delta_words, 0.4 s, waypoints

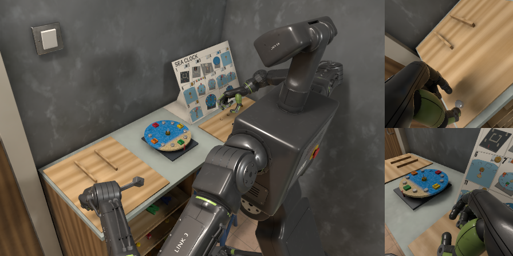R 226 768 1133, -23 77 -60, -96 -9 26, 13, tips 17 27 107, 17 67 108, 6 43 74, -10 40 66, -21 39 60. L -208 815 599, 0 100 1, 59 0 -81, 15, tips 15 -25 124, 15 -68 125, 7 -44 74, -10 -40 66, -21 -39 60. Base. Camera 864, 6 61 79, 100 -9 0

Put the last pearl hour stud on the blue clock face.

R right 0 tipaway 0 open 1t500500500i501500500m499500500r500500500l500500500 L left 1 down 24 near 2 tipaway 0 close 1t500500500i500500500m500500500r500500500l500500500 B500500500
